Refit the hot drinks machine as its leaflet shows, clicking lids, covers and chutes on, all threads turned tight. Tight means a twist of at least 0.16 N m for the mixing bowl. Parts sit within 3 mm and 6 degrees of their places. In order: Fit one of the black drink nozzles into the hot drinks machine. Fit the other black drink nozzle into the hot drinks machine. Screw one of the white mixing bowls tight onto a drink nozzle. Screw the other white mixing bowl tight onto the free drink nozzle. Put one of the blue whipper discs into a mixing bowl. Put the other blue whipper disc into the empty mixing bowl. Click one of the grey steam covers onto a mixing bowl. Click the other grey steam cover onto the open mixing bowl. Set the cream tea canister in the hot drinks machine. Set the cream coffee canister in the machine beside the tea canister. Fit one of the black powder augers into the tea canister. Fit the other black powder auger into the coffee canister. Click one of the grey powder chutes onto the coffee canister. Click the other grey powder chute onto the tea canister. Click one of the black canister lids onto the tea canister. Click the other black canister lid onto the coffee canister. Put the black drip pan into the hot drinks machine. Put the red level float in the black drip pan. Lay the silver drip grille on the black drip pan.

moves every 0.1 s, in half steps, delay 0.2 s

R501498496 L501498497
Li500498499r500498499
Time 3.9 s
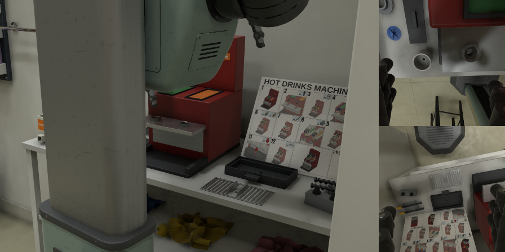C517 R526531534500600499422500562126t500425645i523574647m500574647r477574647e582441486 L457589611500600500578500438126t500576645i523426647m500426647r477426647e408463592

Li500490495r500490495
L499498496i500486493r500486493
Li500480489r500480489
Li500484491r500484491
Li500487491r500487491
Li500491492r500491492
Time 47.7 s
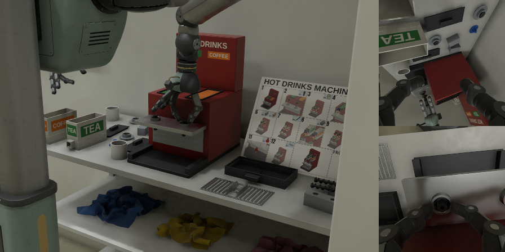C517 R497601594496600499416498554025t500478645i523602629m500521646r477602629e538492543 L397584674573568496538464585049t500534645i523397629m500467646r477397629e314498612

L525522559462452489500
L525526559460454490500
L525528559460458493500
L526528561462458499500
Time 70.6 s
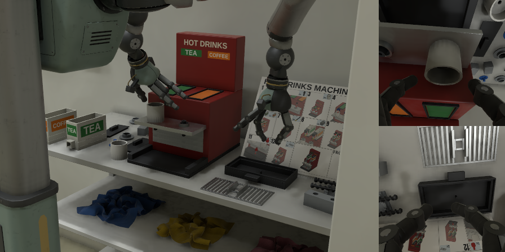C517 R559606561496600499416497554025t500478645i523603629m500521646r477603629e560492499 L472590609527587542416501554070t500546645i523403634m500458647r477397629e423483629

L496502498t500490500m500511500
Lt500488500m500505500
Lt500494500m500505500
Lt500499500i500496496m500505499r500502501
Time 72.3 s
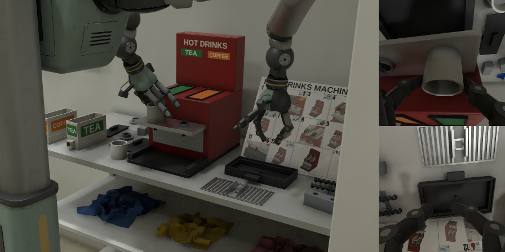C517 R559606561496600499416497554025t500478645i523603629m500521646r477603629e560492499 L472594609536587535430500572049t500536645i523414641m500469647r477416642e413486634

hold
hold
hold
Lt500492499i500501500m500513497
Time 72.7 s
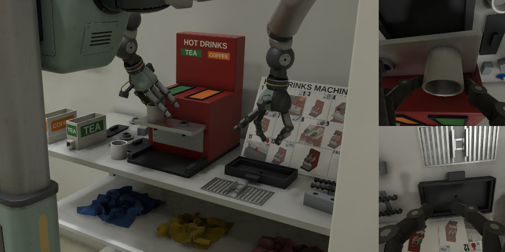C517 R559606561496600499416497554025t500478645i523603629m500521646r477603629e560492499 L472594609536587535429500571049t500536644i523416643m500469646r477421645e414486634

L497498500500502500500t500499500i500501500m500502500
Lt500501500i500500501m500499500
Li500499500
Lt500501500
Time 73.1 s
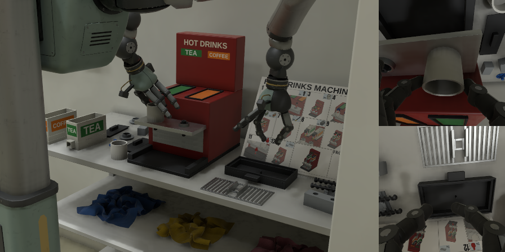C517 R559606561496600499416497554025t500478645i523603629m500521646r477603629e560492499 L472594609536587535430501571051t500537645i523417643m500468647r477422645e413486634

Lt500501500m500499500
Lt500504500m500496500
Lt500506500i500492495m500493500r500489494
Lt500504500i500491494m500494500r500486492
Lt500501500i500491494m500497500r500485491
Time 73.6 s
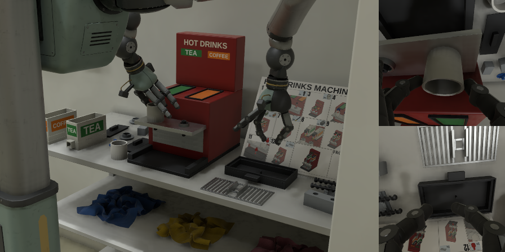C517 R559606561496600499416497554025t500478645i523603629m500521646r477603629e560492499 L472594609536587535430501571059t500540645i523414642m500464647r477420645e413486634

Lt500499500i500490492r500487491
Li500490492r500489491
Lr500491493
Li500493494
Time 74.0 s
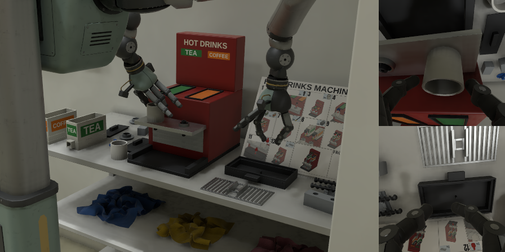C517 R559606561496600499416497554025t500478645i523603629m500521646r477603629e560492499 L472594609536587535430501571063t500542645i523405636m500461647r477405635e413486634

hold
Li500498498
hold
L494500499
hold
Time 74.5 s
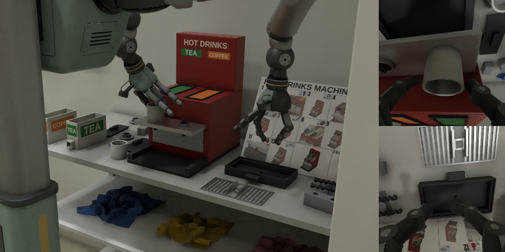C517 R559606561496600499416497554025t500478645i523603629m500521646r477603629e560492499 L472594609536587535430501571063t500541645i523398630m500461647r477397629e413486634

hold
hold
L494474495
L488458487
L468482464498500504500
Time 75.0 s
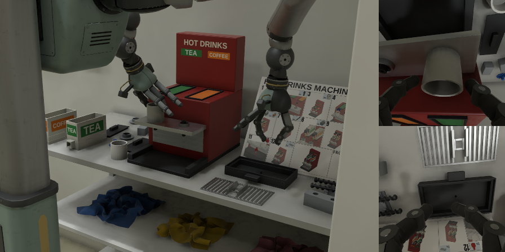C517 R559606561496600499416497554025t500478645i523603629m500521646r477603629e560492499 L472593609536587535430500571063t500541645i523398629m500461647r477398629e413484634

L445520444493502508500t500502500m500498500e526512491
L426548458492502509500m500497500e499532506
L415560487492502509500e453554528
L410566517492502509500e389580549
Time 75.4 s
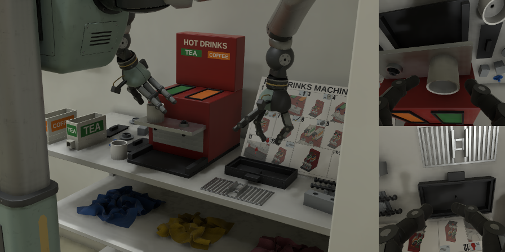C517 R559606561496600499416497554025t500478645i523603629m500521646r477603629e560492499 L464592600533589531431500572064t500542645i523397629m500460647r477398629e415485633

L413564538493502508500e352578546
L421564547493502508500e334574530
L432560546495502506500e336572511
L458554534495502504500e386554496
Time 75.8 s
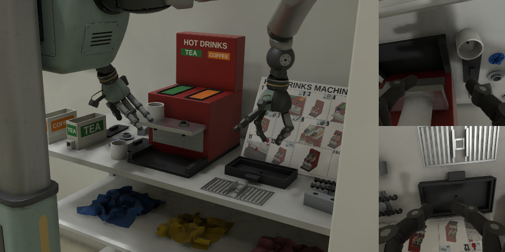C517 R559606561496600499416497554025t500478645i523603629m500521646r477603629e560492499 L447605603528592527431500573067t500543645i523397629m500458647r477398629e396498640

L488542521
L502524509
hold
hold
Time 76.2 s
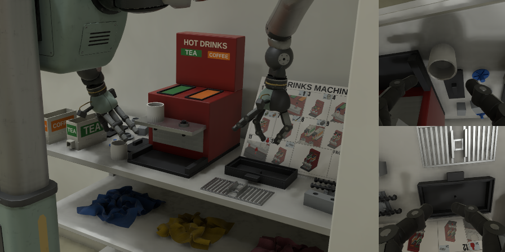C517 R558605561497600499416498554025t500478645i523603629m500521646r477603629e560492499 L438617611525594523432500573067t500543645i523397629m500458647r477398629e372509640

hold
hold
L499498498
L502498499
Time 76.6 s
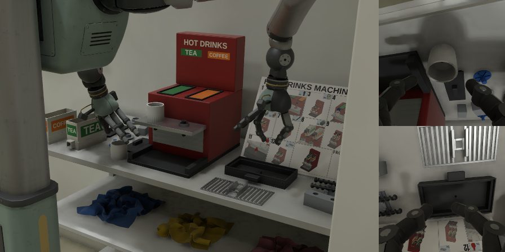C517 R559606561496600499416497554025t500478645i523603629m500521646r477603629e560492499 L438618611525594523432500573067t500543645i523397629m500458647r477398629e371510640

L503498498
hold
hold
hold
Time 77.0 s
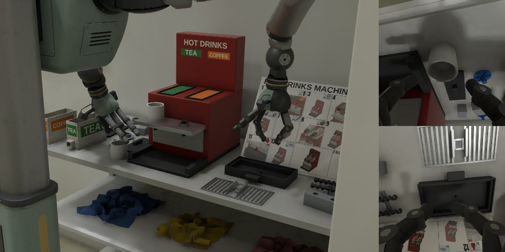C517 R559606561496600499416497554025t500478645i523603629m500521646r477603629e560492499 L438618611525594523432500574067t500543645i523397629m500458647r477398629e372510640

L502518503e498520494
L508538507t500498500m500502500e493540490
L510544510t500495500m500505500e500538490
L510540510500500500500t500491500m500509500e510528493
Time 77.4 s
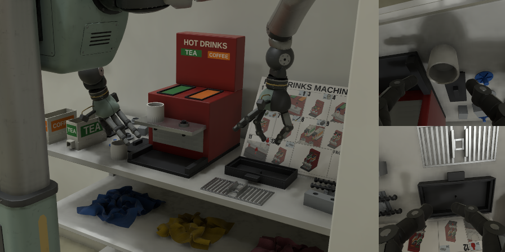C517 R559606561496600499416497554025t500478645i523603629m500521646r477603629e560492499 L439621612525594523432500573067t500543645i523397629m500458647r477398629e372512640

L506524505t500490500m500511500
Lt500496500i500501501m500506499
Lt500491499i500505504m500513498r500503503
Lt500486497i500506505m500521494r500506505
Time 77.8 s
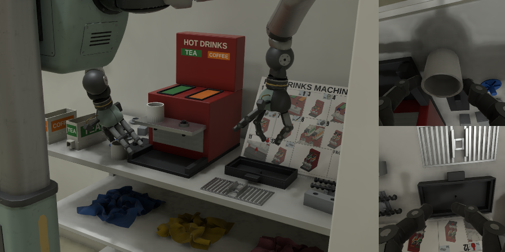C517 R559606561496600499416497554025t500478645i523603629m500521646r477603629e560492499 L441628614525594523432500574052t500536645i523397629m500466647r477398629e372518639

Lt500485497i500506505m500522494r500508506
Lt500483496i500506505m500524493r500507505
Li500506505m500523494r500506505
Li500507505r500507504
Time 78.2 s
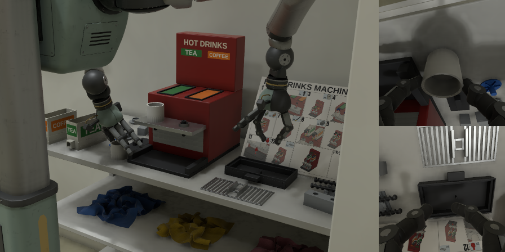C517 R559606561496600499416497554025t500478645i523603629m500521646r477603629e560492499 L441628613525594523432500574049t500535645i523403634m500468646r477404635e372518639

L499494498i500507505r500507504
L501470494i500504503r500507504
L504444485500498500500i500504503r500507504
L516434455500494500500i500502501r500507504
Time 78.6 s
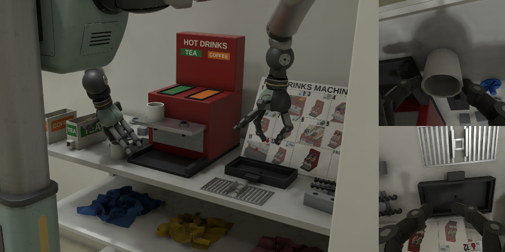C517 R559606561496600499416497554025t500478645i523603629m500521646r477603629e560492499 L441625613525594523432500574049t500535645i523411640m500468646r477413640e372517639

L531432424500492500500i500500499r500507504e616482500
L541432409500490503500
L548430404500488503500i500502501r500504501e687470466
L557432409501488502500i500506503e696434447
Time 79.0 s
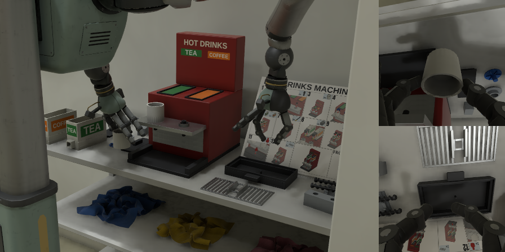C517 R559606561497600499416498554025t500478645i523603629m500521646r477603629e560492499 L447611600524594523428501570049t500535645i523413641m500468646r477420644e393512639

L561434421503490500500e683396427
L574436439501488502500e647370412
L589438458500488500500i500505502e599366412
L598444494500488500500e543400447
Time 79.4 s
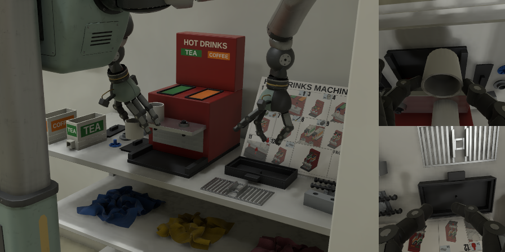C517 R559606561496600499416497554025t500478645i523603629m500521646r477603629e560493499 L462597583521594527423500563049t500535645i523418643m500468646r477423645e432492624

L603452530498488501500e504448485
L604458552497490500500e493476498
L599462558499490498500e498486497
L574482545500492497500e507498492
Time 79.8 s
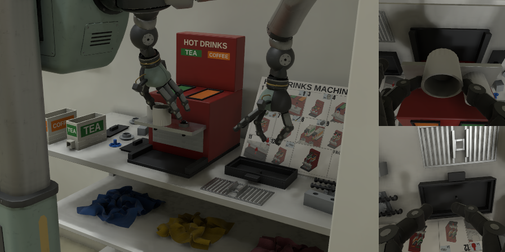C517 R559606561496600499416497554025t500478645i523603629m500521646r477603629e560492499 L482587586518594528418499557049t500535645i523422645m500468646r477423645e437478617

L541506521e511514494
L515514506
hold
hold
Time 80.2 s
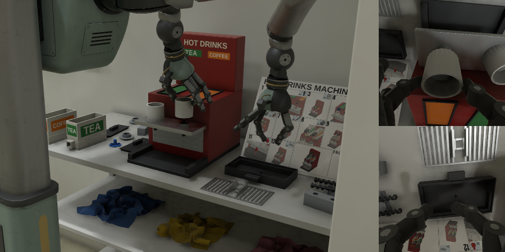C517 R559606561496600499416497554025t500478645i523603629m500521646r477603629e560492499 L496586594518594529415499553049t500535645i523422645m500468646r477423645e438478616

L496498501
hold
L497498500500498500500
hold
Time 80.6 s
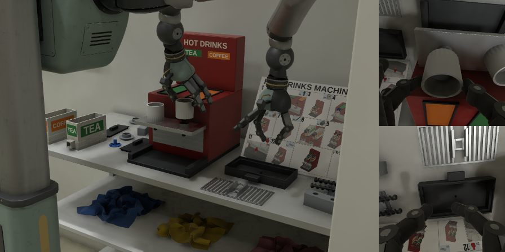C517 R559606561496600499416497554025t500478645i523603629m500521646r477603629e560492499 L496586594518594529415500553049t500535645i523422645m500468646r477423645e438478616

hold
L496498501
hold
hold
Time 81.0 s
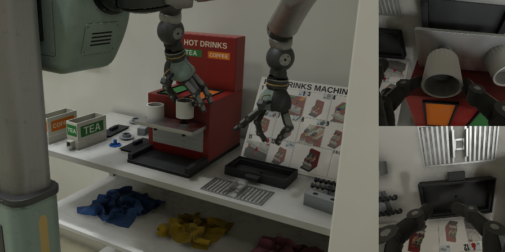C517 R559606561496600499416497554025t500478645i523603629m500521646r477603629e560492499 L496586594518594529415500553049t500535645i523422645m500468646r477423645e438478616

L496510501
L496522501498500501500
L496522501
L497516500
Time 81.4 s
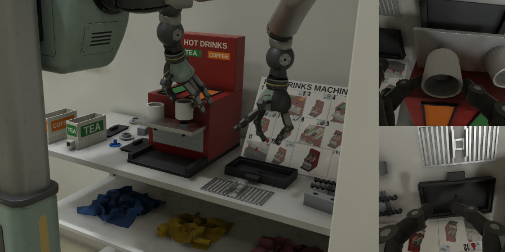C517 R559606561496600499416497554025t500478645i523603629m500521646r477603629e560492499 L496587595518594529415500553049t500535645i523422645m500468646r477423645e438479616

L497512500
L497508500500502500500
L496502498502510499500
L496500501502520499500
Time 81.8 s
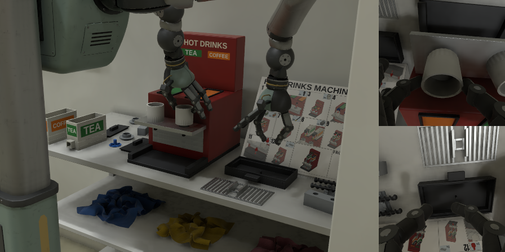C517 R559606561496600499416497554025t500478645i523603629m500521646r477603629e560492499 L496591595517594528415499553049t500535645i523422645m500468646r477423645e439482616

L496500501500530500500
L496500501500534500500e481490514
L496500501500538500500
L496500501500538500500
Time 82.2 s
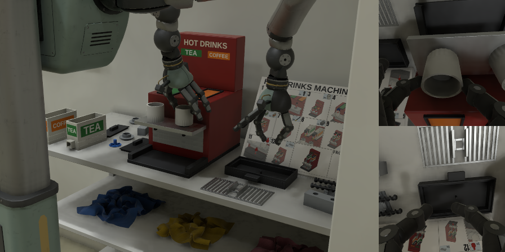C517 R559606561496600499416497554025t500478645i523603629m500521646r477603629e560492499 L496591595522594526425499567049t500534645i523422645m500468646r477423645e437481618

L497500502500538500500
L497500502500538500500
L497500502500538500500
L497500502500538500500e478492514
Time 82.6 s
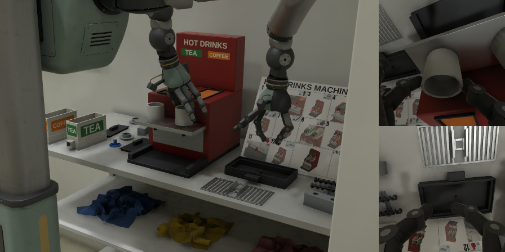C517 R559606561496600499416497554025t500478645i523603629m500521646r477603629e560492499 L495591595528594518447499585049t500534644i523422645m500468646r477423645e432479622

L497500502500536500500
R497498500 L497500502500534500500
L497496502500532500500
L497494502500526500500
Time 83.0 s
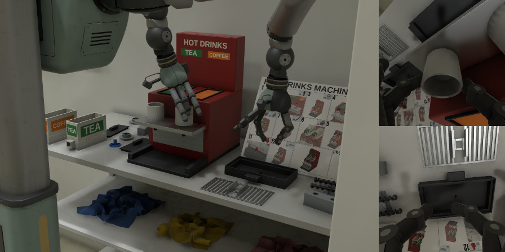C517 R559606561496600499416497554025t500478645i523603629m500521646r477603629e560492499 L495592595532594509476499597049t500534644i523422645m500468646r477423645e425478626

L498494501500516500500
hold
L497494500
hold
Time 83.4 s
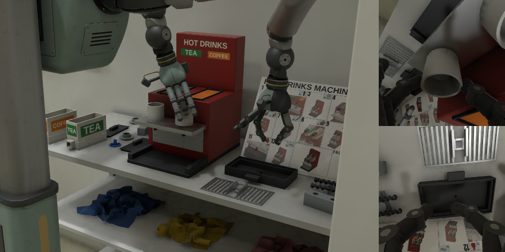C517 R559606561496600499416497554025t500478645i523603629m500521646r477603629e560492499 L495591595533594504489500599049t500534644i523422645m500467646r477423645e423477627

Lt500488498m500519496
L497498500t500496499m500506499
L497500500t500501500m500499500
hold
L497500500t500501500
Lt500501500m500499500
Lt500503500i500497499m500498500r500497499
Lt500506500i500490495m500495500r500490495
Lt500505500i500486492m500496500r500487493
Li500486492m500498500r500483490
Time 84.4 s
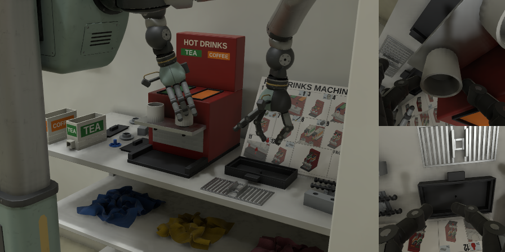C517 R559606561496600499416497554025t500478645i523603629m500521646r477603629e560492499 L495591595533594504489499599054t500536645i523421644m500464647r477422645e423477627

Li500487491
Li500489492r500491494
Li500493494r500492494
Li500495496
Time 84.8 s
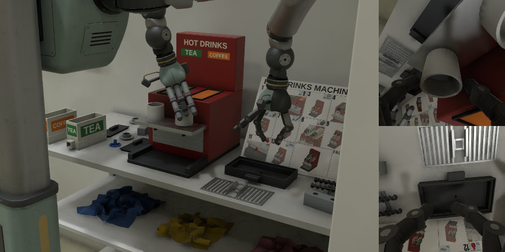C517 R559606561496600499416497554025t500478645i523603629m500521646r477603629e560492499 L495592595533594504489499599062t500541645i523405636m500461647r477406636e423478627

hold
Li500497497
Li500498498
L497496500
L496480501i500498498
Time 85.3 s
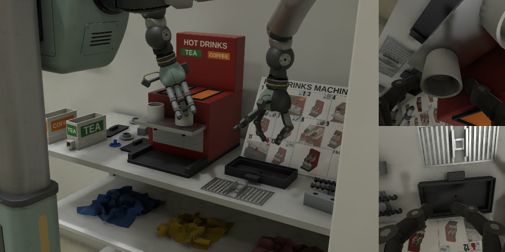C517 R559606561496600499416497554025t500478645i523603629m500521646r477603629e560492499 L495592595533594504489499599062t500541645i523399630m500461647r477398629e423478627

L495464496500498500500
L485468476500484500500e507478490
L477484457500470500500e527488480
L480498450500466500500e541500471
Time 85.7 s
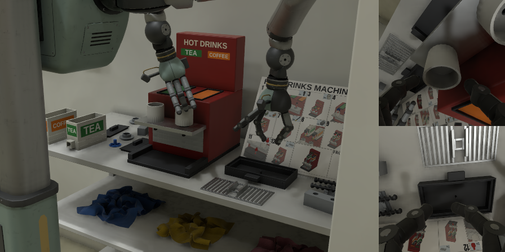C517 R559606561496600499416497554025t500478645i523603629m500521646r477603629e560492499 L494586593533594506484499599062t500541645i523399631m500461647r477398629e423474626

L488506454500468500500
L493510478500480500500
L497512502
L502508526
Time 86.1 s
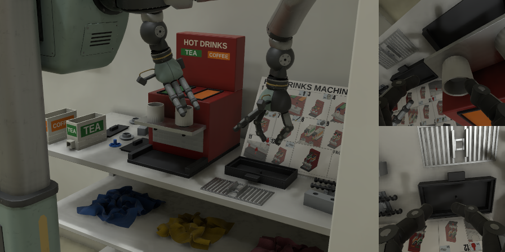C517 R559606561496600499416497554025t500478645i523603629m500521646r477603629e560492499 L492587585531594513464499593062t500541645i523399631m500461647r477398629e430474622

L509506536
L523504533t500500501
L534504525
L541502511t500501501
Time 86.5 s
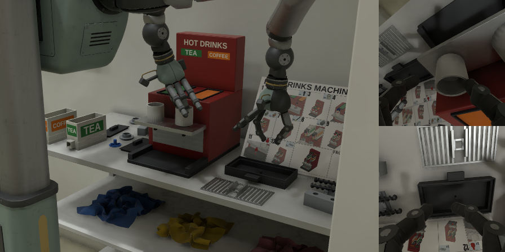C517 R559606561497600499416497554025t500478645i523603629m500521646r477603629e560492499 L493588590531594513462499593061t500540644i523399631m500461647r477398629e429475623

L542502499e524508485
L536504485t500501501e530506477
L530504473499500498500e529510478
L519502463
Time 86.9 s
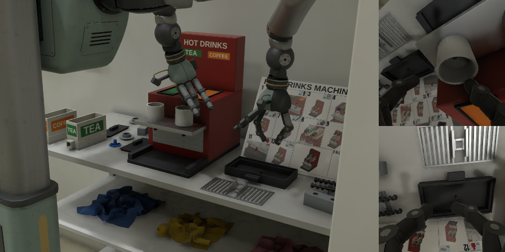C517 R559606561496600499416497554025t500478645i523603629m500521646r477603629e560492499 L502588592530594514462499593062t500541645i523399631m500461647r477398629e432476621

L509502456
L493504455
L473504455t500496500
L458504464t500498499
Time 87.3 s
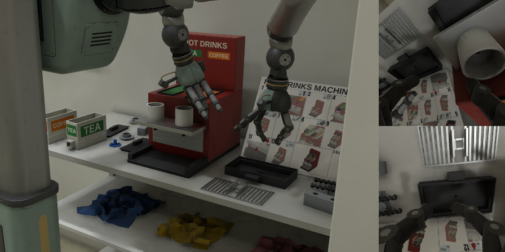C517 R559606561496600499416497554025t500478645i523603629m500521646r477603629e560492499 L507588585531594514463499593065t500543646i523399631m500461647r477398629e438477616

L450504477
L451504495e487496512
L453502508t500503500
L461502522t500505500
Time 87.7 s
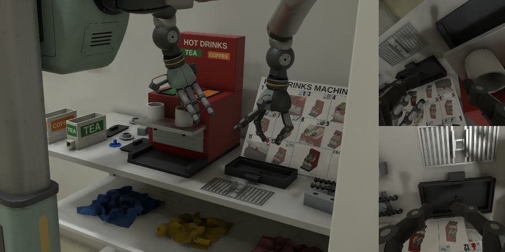C517 R559606561497600499416497554025t500478645i523603629m500521646r477603629e560492499 L500589578531594513463499593059t500537645i523399631m500461647r477398629e439478615

L468502534t500507501
L478500544t500510501
L494500552t500513502
L514500552t500514502
